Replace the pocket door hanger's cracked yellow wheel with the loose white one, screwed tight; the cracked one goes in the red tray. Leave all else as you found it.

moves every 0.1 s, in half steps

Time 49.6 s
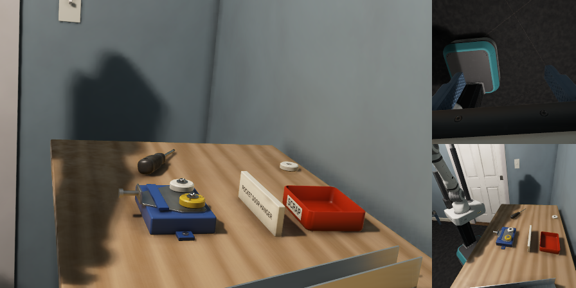C514 R399551411500600500476500403110e359445480

hold
B504500502
B513500508
B525500517
B534501528
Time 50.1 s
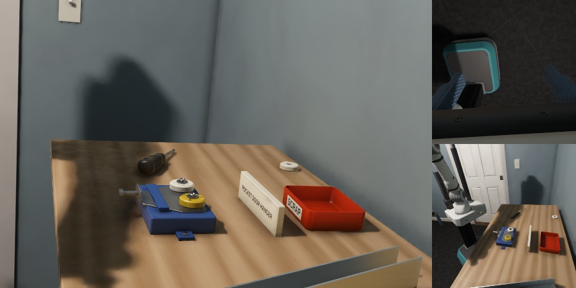C514 R406551410500600500477500403110e364445480

B541501535
B542501538
R502500502 B538502536
R502500502 B530502532
B518502523
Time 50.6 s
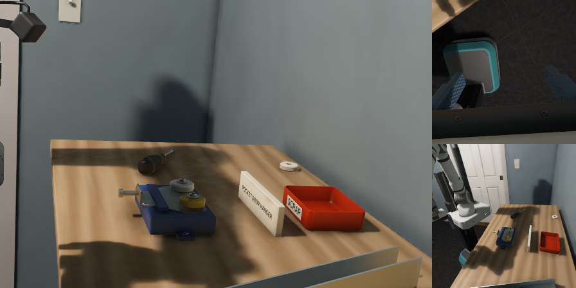C514 R433551413500600500486500401110e385445478

hold
R494498499
hold
hold
hold
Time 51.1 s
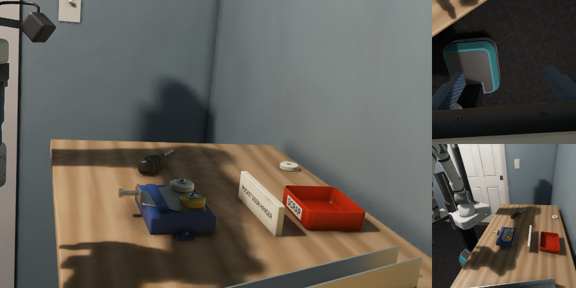C514 R434551413500600500487500401110e386445478

hold
R508502525502488496460 B500500500
R521506556505474491460
R533508589507460487460
R539508611508450483460
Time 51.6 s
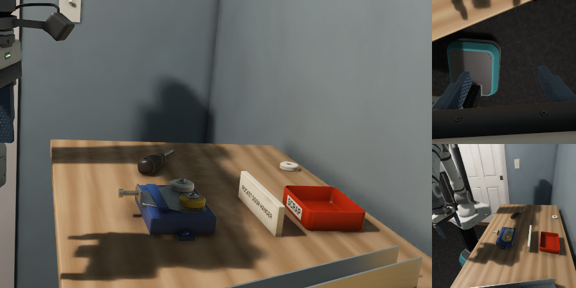C514 R439552426506600504507503400088e385444482

R544510624510444481462
R547510632512440481500
R547512636512438481500
R545512638512438479500
R545510638512438479500
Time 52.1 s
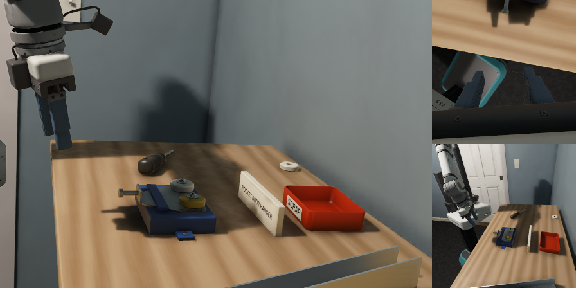C514 R450555459516597519557506418054e381442492

R545510636512438479500
R545510636512438479500
R545512638514442481500
R541516639514448483500
R541520637517454486500
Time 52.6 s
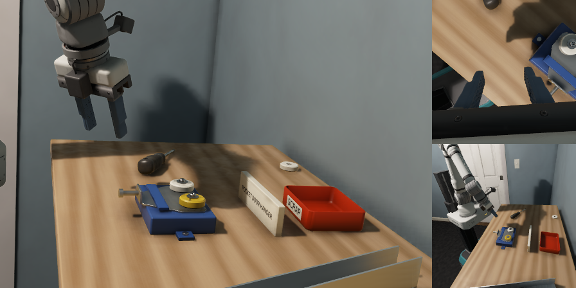C514 R461559493517591537589501455054e385442495

R539522631517460490500
R538522621517468492500
R532520599516476494500
R523516576514482495500
R514508543
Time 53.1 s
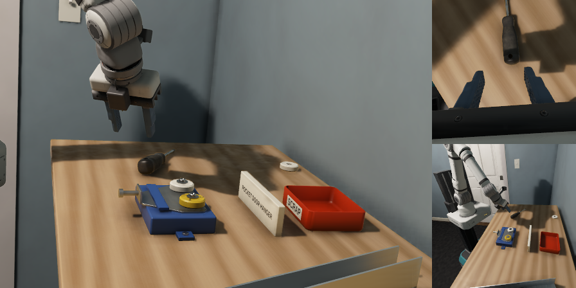C514 R469563517512586550597500476054e398445497

hold
R500498502
hold
hold
R509518513
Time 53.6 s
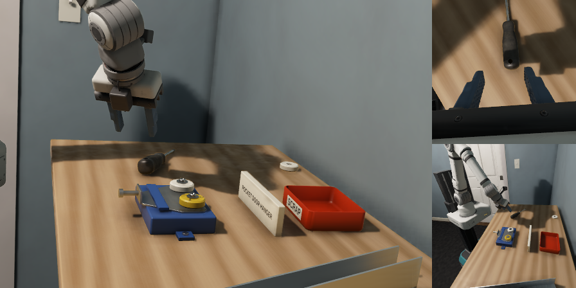C514 R469564519512585552597500478054e399445498

R519536526
R526552542
R528560545
R523566546
R518566542
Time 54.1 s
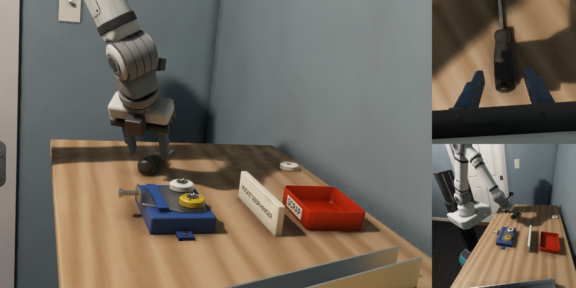C514 R475576529512585552597500478054e413451500

R509554535
R504538526
R501520514
hold
hold
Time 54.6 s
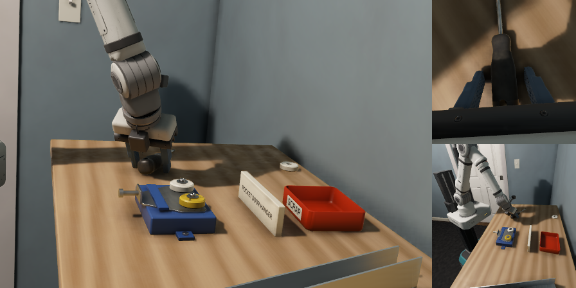C514 R476585534512585551597500478054e421455503

R502502502500500500460
R502502502500500500460
R500502502500500500460
R500502500500500500460
R500502500500500500461
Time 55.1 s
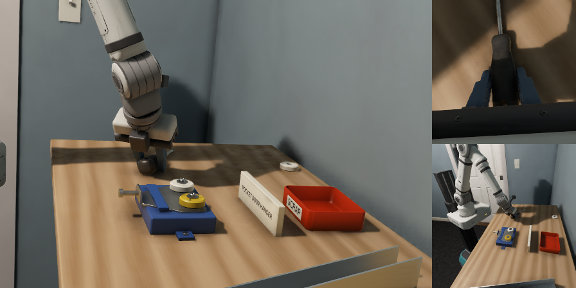C514 R476585534511585551598500478033e421455503

hold
R500498500
R500484500
R500464500
R501436494496500500500
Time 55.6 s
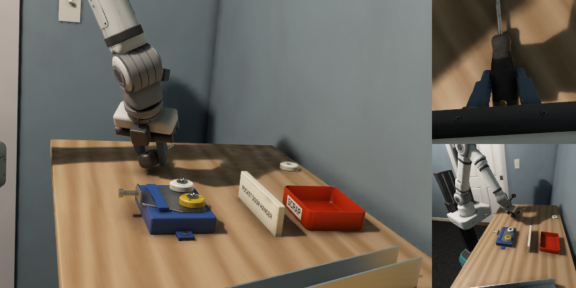C514 R476580534511585551598500478033e418454503

R502416484490498503500
R508404461475496506500
R514400438459494508500
R520400420447494509500
R525402409441496510500
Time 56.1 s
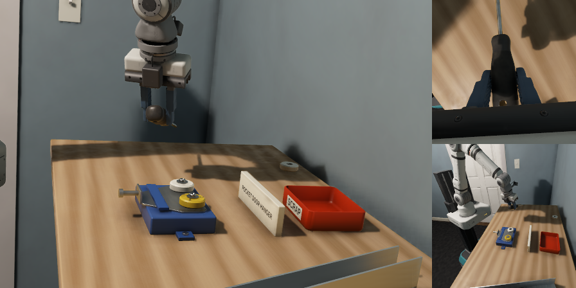C514 R480556521505597524598500482033e402446503

R527408405437496512500
R527414405435496510500
R527422405435494510500
R527430405436494508500
R527442405436494508500
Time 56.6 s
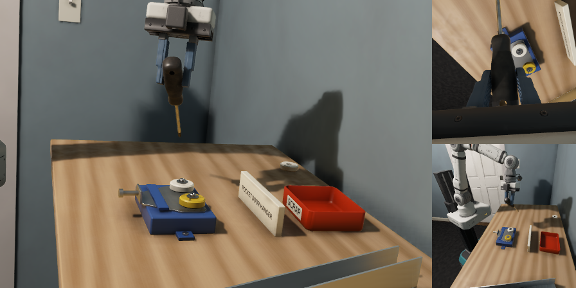C514 R487536497497595470599499486033e401446505

R527452407436494508500
R529458407434494508500
R529464407436494508500
R531478405442494506500
R531494407452492505500
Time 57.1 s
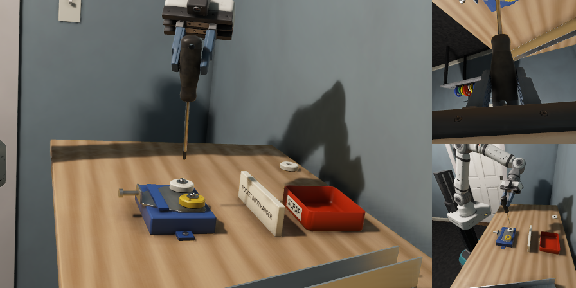C514 R494527473495567426600499492033e411450507

R523514429468494503500
R514524460482496504500
R504520483
hold
hold
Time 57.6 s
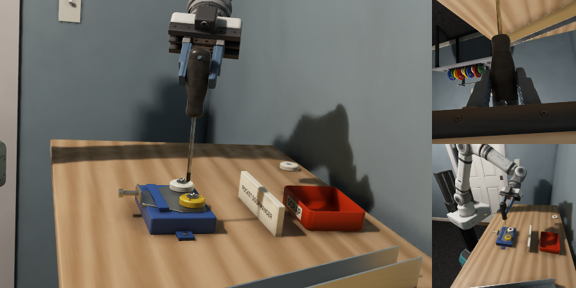C514 R497531465495558419600500495033e417453506

hold
R500500502
hold
R502502500
R508510495
R513520493498502498500
R512522495
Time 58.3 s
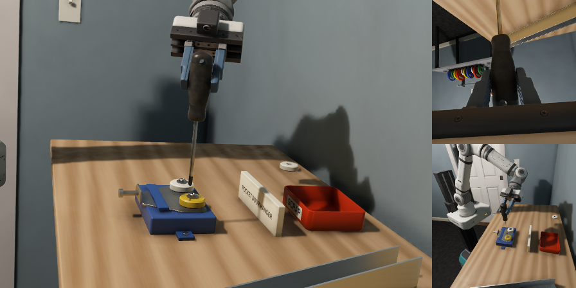C514 R498532465495558419600500494033e419454506

R506520499
R500514500
R500512500502498500500
R500510500502492500500
R502512500502486500500
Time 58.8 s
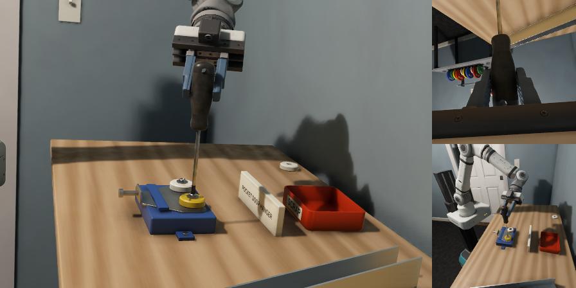C514 R499535465496557418600499494033e420455506

R502512500502480500500
R504510498502476502500
R504510498502474502500
R504510498502472502500
R504508498502468500500
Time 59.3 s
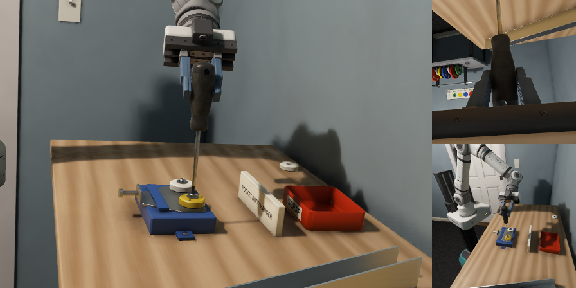C514 R499536465513557419599499516033e414451506

R504508498502464500500
R504508500502460500500
R506508499500458502500
R506508499500458502500
R506508499500460502500
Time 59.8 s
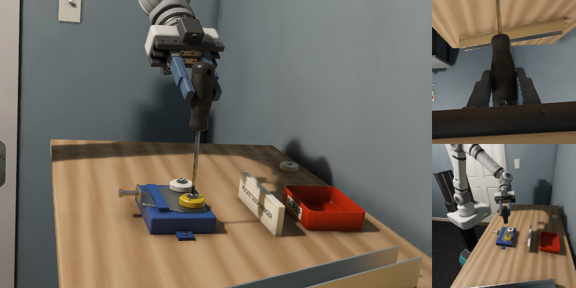C514 R500536465538557427589499546033e403447504

R504508500500460502500
R504508500500460502500
R504508500502460502500
R504508502500464502500
R502508502500476502500
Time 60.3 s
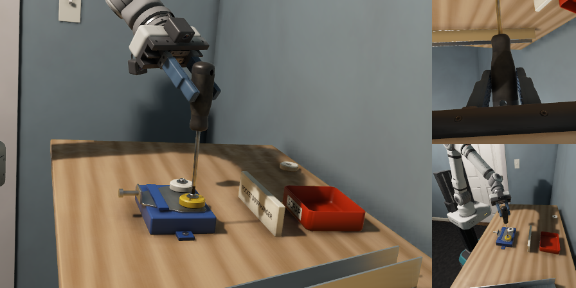C514 R500536465560557444569499573033e393444501

hold
hold
hold
R500506500500506502500
R500504498502512502500
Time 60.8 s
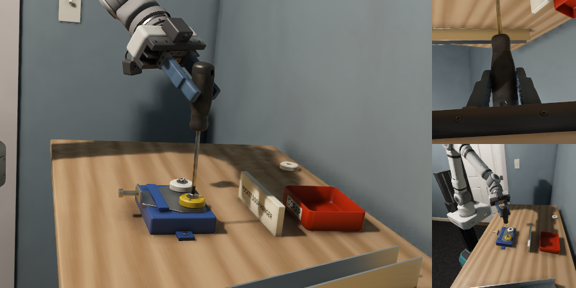C514 R500536465562557446567499575033e392443501

R500490500
R496474504502506502500
R486458523507510507500
R477458548515518515500
R469478573528526521500
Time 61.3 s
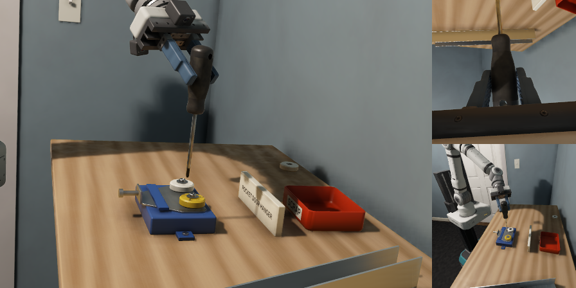C514 R499530468555561443573500569033e388443502

R462502584539532526500
R462522586545534528500
R466532584547534528500
R467538579549534525500
R467540579551534525500
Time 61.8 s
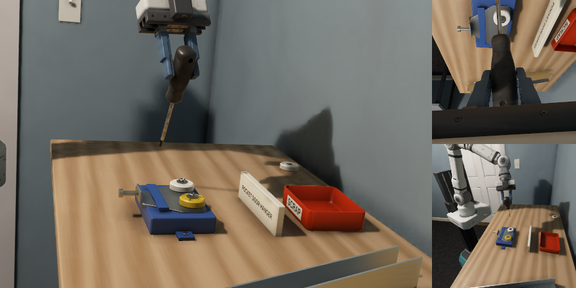C514 R490532488524587457589498546033e392443504

R469546579552534521500
R472556581554534517500
R474564581553534513500
R474570581553534511500
R476574583555534509500
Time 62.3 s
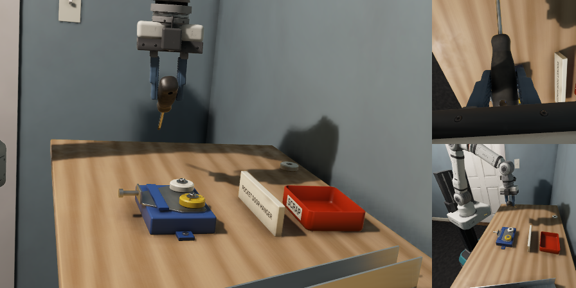C514 R482547511502600501599498514033e399445504

R476580583557534505500
R478586583556534501500
R479592578554534499500
R486596566546530498500
R491598549536524497500
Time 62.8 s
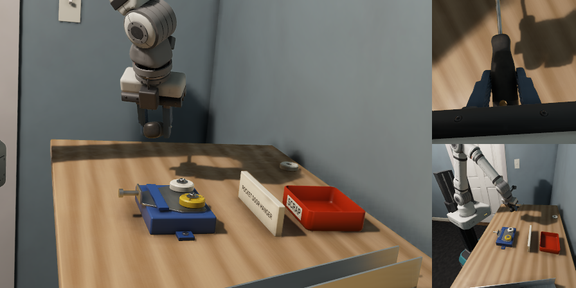C514 R478569531508589544599499485033e409449503

R492588525520514498500
R495572509508506499500
R498548498
R498530498
R498514498
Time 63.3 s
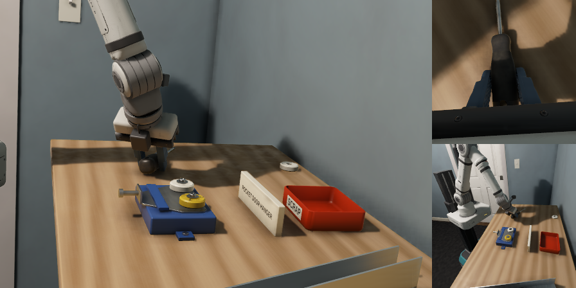C514 R477585534512585552598500478033e421455503

hold
hold
R500500500500500500500
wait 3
R500500500500500500517
hold
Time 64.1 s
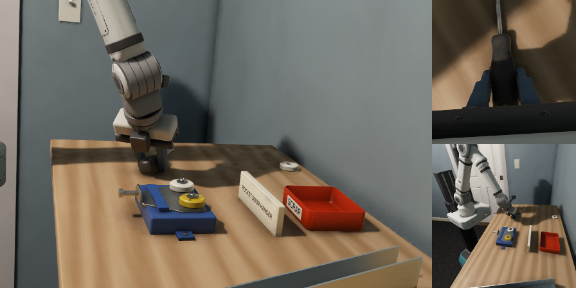C514 R477585534512585552598500478036e421455503

hold
hold
R498498500
R497484494
R495460486498502500500
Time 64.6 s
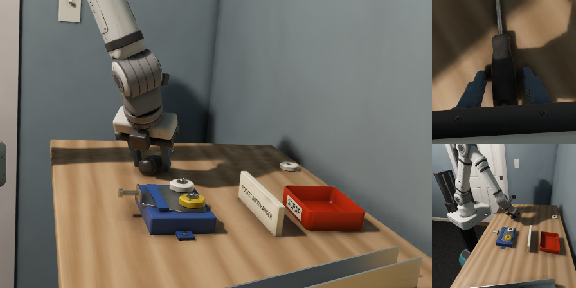C514 R477583533512585552598500478050e420455503

R496430478494516503500
R496410476486536505500
R505420471485558509500
R513448467487576513500
R520476458492586517500
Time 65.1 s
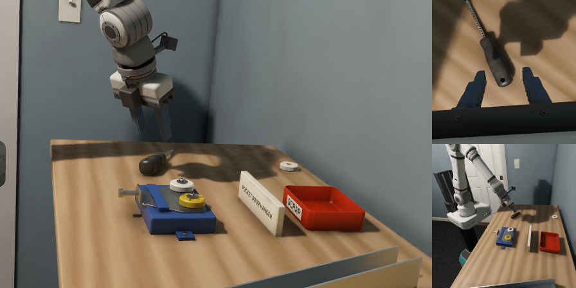C514 R477567527523590537583502445050e400446503

R521492452496590517500
R519498448498588516500
R519502448500586516500
R519502450499584514500
R517502450499584514500
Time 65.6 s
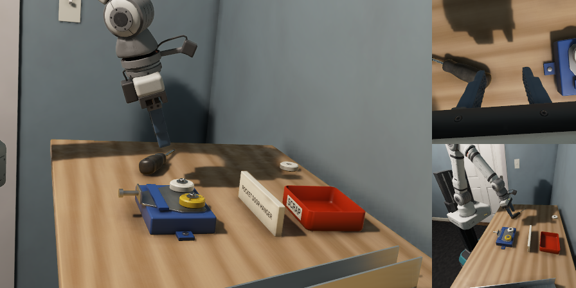C514 R483566513530595512515508401050e398445503

R515500450499586514500
R515502446498590516500
R517502444498596516500
R517500442500600516500
R517500442501604514500
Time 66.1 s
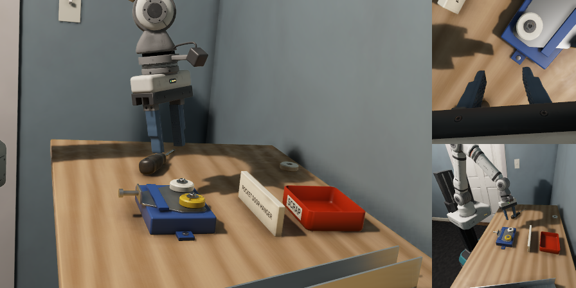C514 R487566500517598491439504421050e404447503

R515500442503604510500
R517500446505604506500
R517500448508604501500
R517500450508604497500
R517500450510604495500
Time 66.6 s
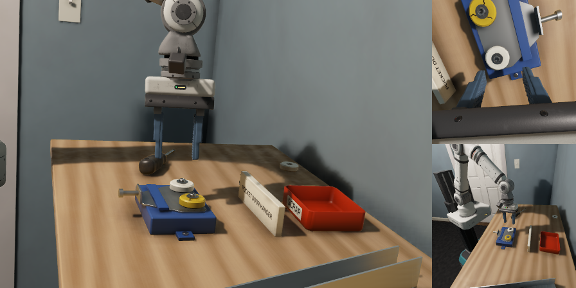C514 R491566486504599488400504500050e414451499

R518500452510602495500
R519498450510602495500
R519500450508602497500
R519500452510604497500
R519500452510604495500
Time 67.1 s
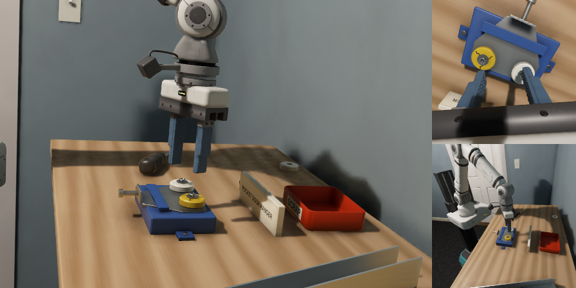C514 R496566474499600495439503579050e420455493

R518502454508600495500
R516512462506592497500
R513526473506578497500
R507540485502558498500
R501538494500536498500
